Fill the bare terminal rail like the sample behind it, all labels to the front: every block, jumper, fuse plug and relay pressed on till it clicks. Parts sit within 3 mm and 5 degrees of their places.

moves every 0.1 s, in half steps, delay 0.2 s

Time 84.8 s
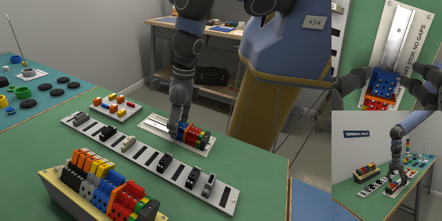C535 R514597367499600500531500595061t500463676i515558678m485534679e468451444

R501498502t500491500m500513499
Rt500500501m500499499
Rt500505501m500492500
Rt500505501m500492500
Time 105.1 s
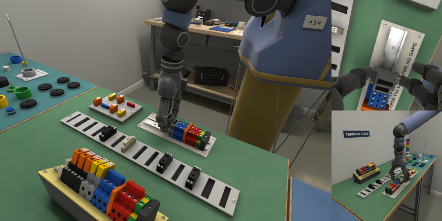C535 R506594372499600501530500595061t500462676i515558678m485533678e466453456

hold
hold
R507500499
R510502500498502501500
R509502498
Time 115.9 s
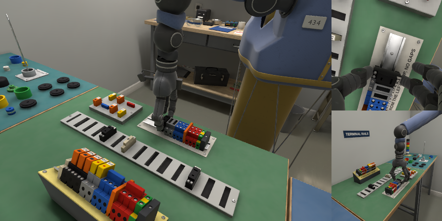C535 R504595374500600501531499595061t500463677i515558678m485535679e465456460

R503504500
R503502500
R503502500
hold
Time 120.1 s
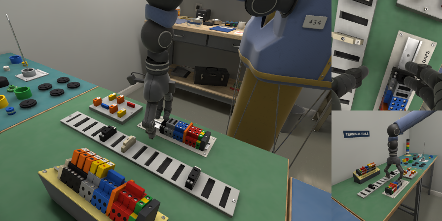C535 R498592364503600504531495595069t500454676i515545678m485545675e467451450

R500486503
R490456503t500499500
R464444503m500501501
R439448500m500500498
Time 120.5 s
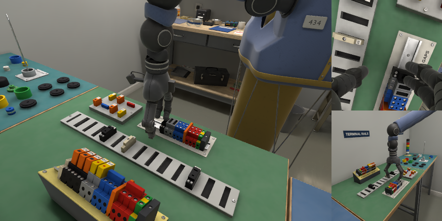C535 R498590363503600504531496595070t500453677i515546678m485546680e467451451

R421466497m500500497
R411484494
R407494495m500500499
R409502496
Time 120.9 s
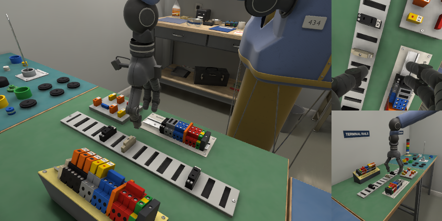C535 R486581363502600500532499595071t500453677i515546678m485546679e467451460

R412510496
R422518496e491522492
R448526498e490524490
R474530500
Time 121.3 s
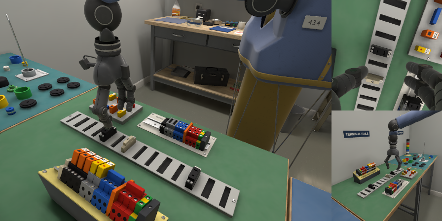C535 R466582361502600500532499595071t500453677i515546678m485546678e467452461

R493520501
hold
hold
hold
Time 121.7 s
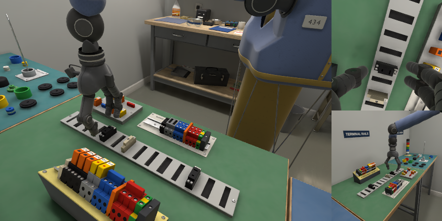C535 R458588361501600500532499595071t500453677i515546678m485546678e465455459

R503518500498500501500
R503538500
R501542502
R503534500
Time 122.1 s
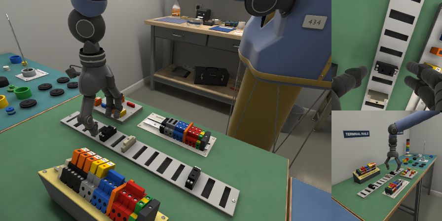C535 R458590360501600500532500595071t500453677i515546678m485546678e465456459

R504518502
hold
hold
hold
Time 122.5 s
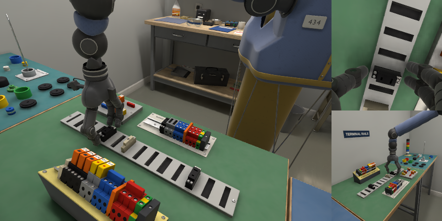C535 R458598360501600500532500595071t500453677i515546678m485546678e464459457

hold
Rt500511500i500512500m500486500
hold
hold
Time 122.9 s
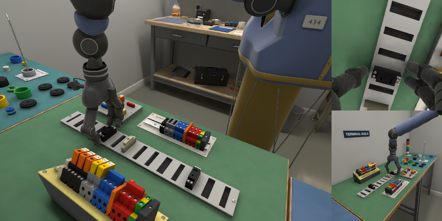C535 R458597360501600500532500595071t500453677i515546678m485546678e464459457

Rt500504500
Rt500505500m500494499
Rt500507500m500491499
Rt500509499m500489497
Rt500510499m500486497
Rt500510498m500484496
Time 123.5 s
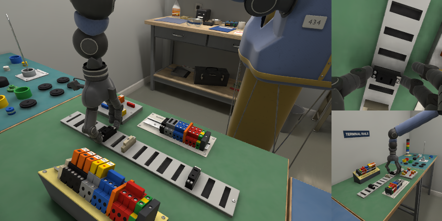C535 R458597360501600500532500595061t500463677i515558678m485535679e464459457

Rt500511497m500482495
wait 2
R501480502
R505460503
R522440508
R541432516501498502500
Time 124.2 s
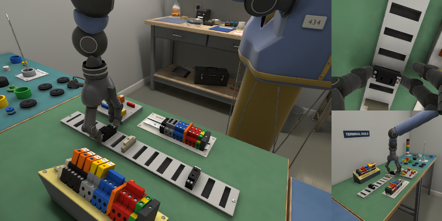C535 R458595360500600499532500595060t500463677i515558678m485535678e464459458

R563442524
R582460532
R590480536
R593492536
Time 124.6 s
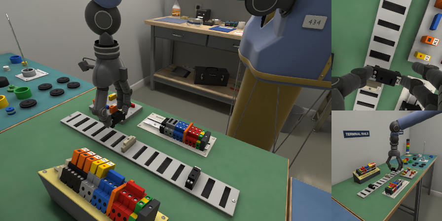C535 R468584364499600499531501595061t500463677i515558678m485535678e466454464

R594504537
R592512534
R581530530502498499500
R568544525
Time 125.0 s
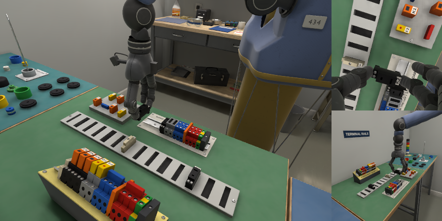C535 R487583372499600499531501595061t500463677i515558678m485535678e466455470

R542548515e487538493
R519542508e488538497
R505524503499500498500e493526503
R504504502
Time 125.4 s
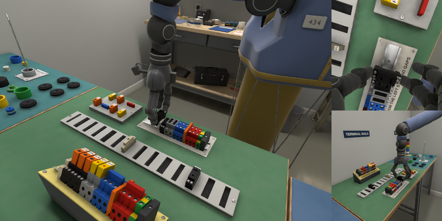C535 R499592377499600500530500595061t500463677i515558678m485535678e464459467

hold
hold
R506498498
R509498495500500503500
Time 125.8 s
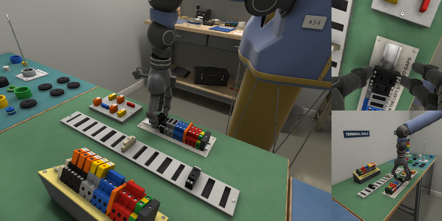C535 R499594377500600500530500595061t500463677i515558678m485535678e464461467

R509500495
R509502498
R506504501
R504504499
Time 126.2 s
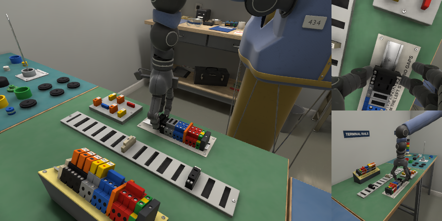C535 R500595376499600500530501595061t500463677i515558678m485535678e464460465

R504504499
R503502500
hold
hold
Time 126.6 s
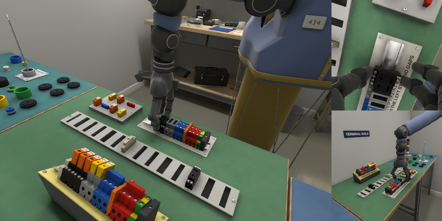C535 R500596376499600500530501595061t500463677i515558678m485535678e464460464

hold
Rt500488500i500487500m500513500
Rt500481499m500520499
Rt500475498m500524499
Rt500491500m500510500
Rt500505500i500498500m500496500
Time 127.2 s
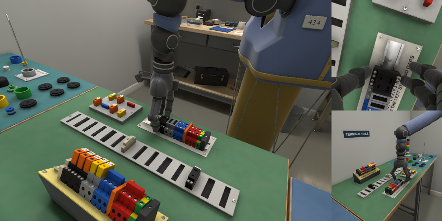C535 R501597376499600500530501595068t500455677i515550678m485542678e464460464

Rt500511501m500490501
Rt500509500m500492500
hold
Rm500498500
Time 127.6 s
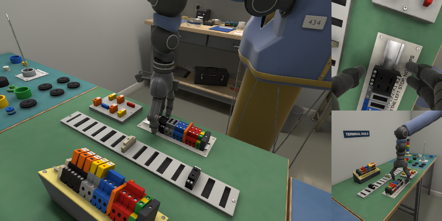C535 R501597376499600500530501595075t500450677i515545678m485549678e464460464

hold
Rm500499500
hold
R503494500t500501500i500499500m500499500
R503484500500502500500
R503472500499502498500
R499462496500502497500
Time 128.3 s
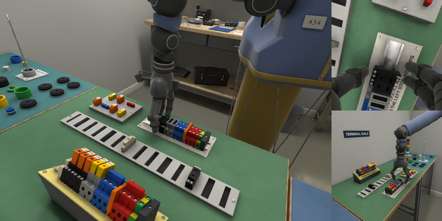C535 R501596376499600500530501595068t500454676i515545678m485545678e464460464

R494460489500502497500
R486472473
R480488459
R479498461
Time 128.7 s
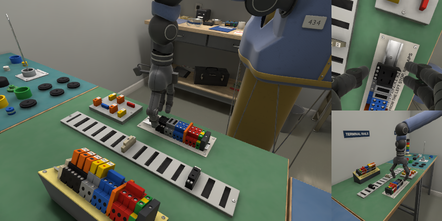C535 R500590374500600499532500595067t500455676i515544678m485544678e465458466

R483504470
R493510485
R499514496
R503516500
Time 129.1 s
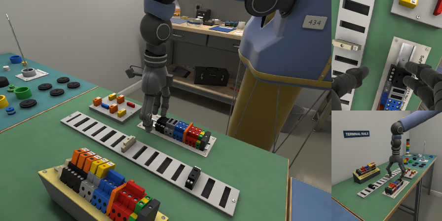C535 R496589367501600500532500595067t500455676i515544678m485544678e466454459

R501522502m500500501
R501524502
R503526500
Rm500500503
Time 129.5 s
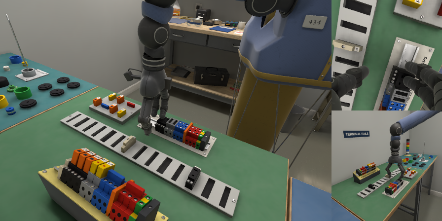C535 R495591366501600501532498595067t500455676i515544678m485544676e466453456

Rm500500504
Rm500500505
hold
R504516502t500498500i500502500m500502506
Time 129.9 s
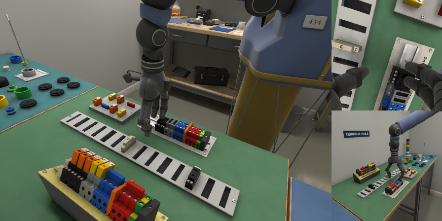C535 R495592366503600503531496595068t500455676i515544678m485545675e466453454

R504482499
R509450492t500498500
R525452467m500501500
R539470440m500499498
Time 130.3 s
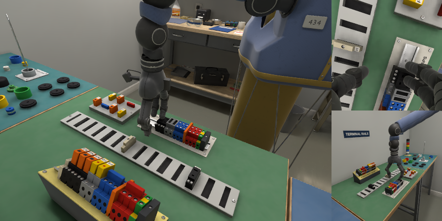C535 R495590365502600503531497595070t500454676i515545678m485546680e467452455

R550490422m500499497
R554496411
R554498408
R556498407e529488395
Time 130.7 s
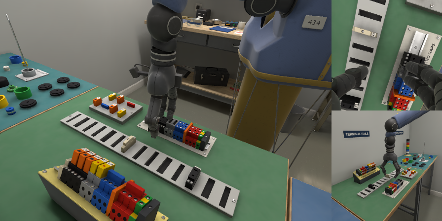C535 R502584354500600500532500595071t500453676i515546678m485546679e471444443

R554500411
R552502412
R546508427
R534516450
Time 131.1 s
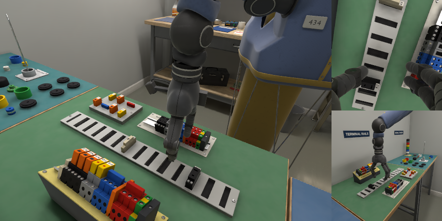C535 R513584335500600500532500595071t500453676i515546678m485546678e479439420

R517514473
R507506492
hold
R501496502499500498500
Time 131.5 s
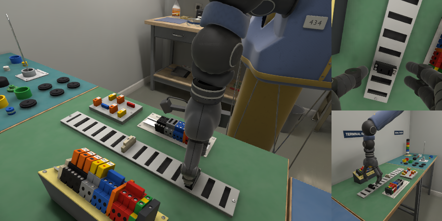C535 R520588323500600500532500595071t500453676i515546678m485546678e485438405

hold
hold
R501512502
R501530502
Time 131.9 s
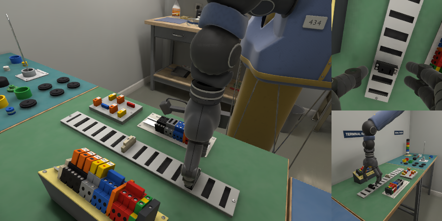C535 R520588322501600500532500595071t500453676i515546678m485546678e485439406

R501542502
R503540500
R501526502
hold
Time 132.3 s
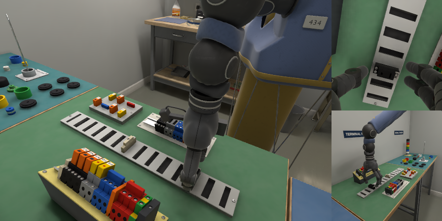C535 R520593322501600500532500595071t500453676i515546678m485546678e484442403

R504498502
hold
Rt500501500i500503500m500499500
Rt500511500i500513500m500487500
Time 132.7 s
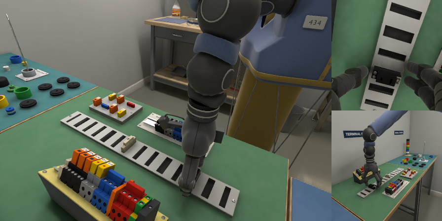C535 R520597322501600500532500595071t500453676i515546678m485546678e484443402

Ri500512500
hold
Rt500504500m500495500
Rt500505500m500494500
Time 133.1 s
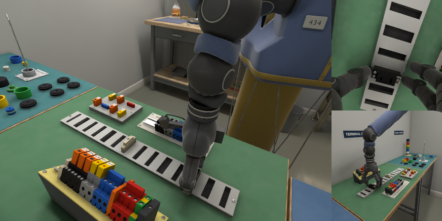C535 R520597322501600500532500595064t500460677i515555679m485538678e484443402

Rt500507500m500491500
Rt500508500m500488499
R501498502t500509499m500485498
Rt500510498m500483496
Rt500511497m500482494
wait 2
R501494502
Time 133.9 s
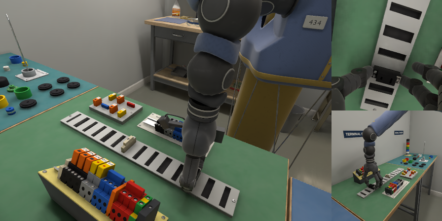C535 R520597322501600500532500595061t500463677i515558678m485535679e484443402

R503476503
R502456506
R497432518e494476541
R487418538501498502500e487472564
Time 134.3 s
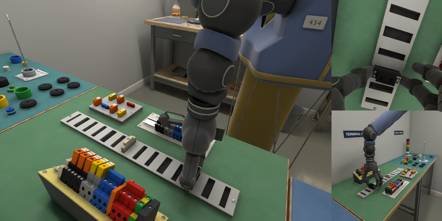C535 R520594322501600499532500595061t500463677i515558678m485534678e484443403

R476424563
R467444580
R460466594
R459482599501500502500
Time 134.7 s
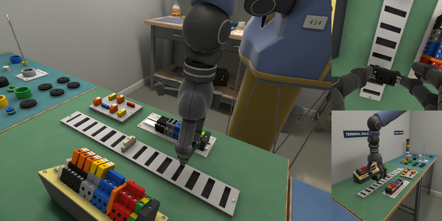C535 R516580332500600499531500595061t500463677i515558678m485534678e481436416

R459492602
R459496599
R463498591e469552605
R467498583
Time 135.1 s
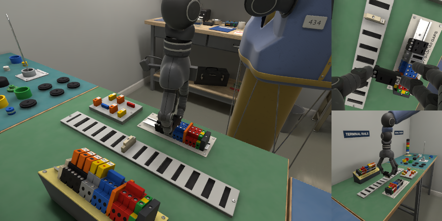C535 R507576352501600499531501595061t500463677i515558678m485534678e473439441

R472498574
R475500561
R479502553
R482504551e494532553
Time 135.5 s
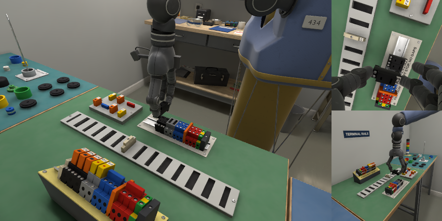C535 R500576369501600499531501595061t500463677i515558678m485534678e467451464

R485518542e502504534
R491554527e498506504
R497580515501498502500
R501576507
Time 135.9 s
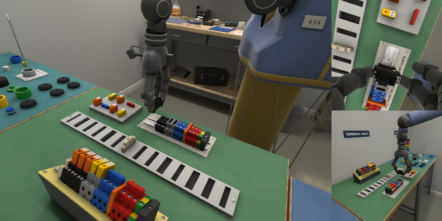C535 R495580378501600499531501595061t500463677i515558678m485534678e466456475

R501550502
R503520500
hold
hold
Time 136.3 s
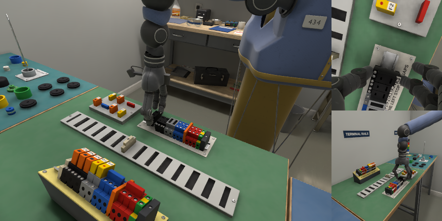C535 R495595379501600500530500595061t500463677i515558678m485534678e464462472

hold
hold
hold
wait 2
R507498497501500502500
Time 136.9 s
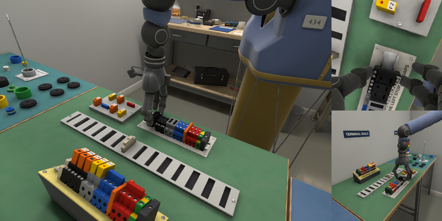C535 R495595379500600500530500595061t500463677i515558678m485534678e463463472

R511500494500500503500
R509502495500500503500
R506502498
R504504499
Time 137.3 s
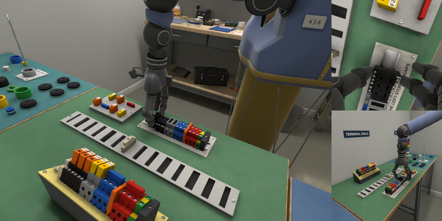C535 R496595378499600500530500595061t500463677i515558678m485534678e463462470

R503504500
R503502500
R503502500
hold
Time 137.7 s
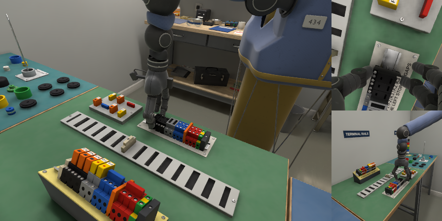C535 R497596378499600500530500595061t500463677i515558678m485535678e463462468

hold
Rt500491500i500488500m500511500
Rt500484500i500486500m500520500
Rt500478499m500524499
Rt500490500m500514499
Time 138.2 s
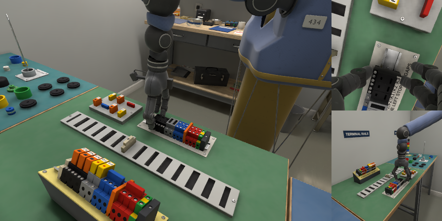C535 R497597378499600500530501595062t500460677i515553678m485537678e463462468

Rt500502500i500498500m500498500
Rt500508500m500491501
Rt500507500m500490501
Rm500494500
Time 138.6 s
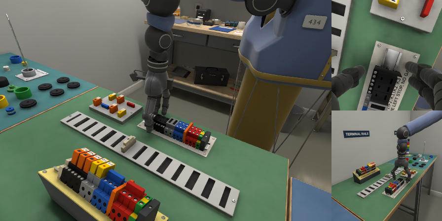C535 R497597378499600500530501595078t500448677i515545678m485553678e463462468

Rt500502500
hold
Rm500499500
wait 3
R503484500500502500500
R501470502500502497500
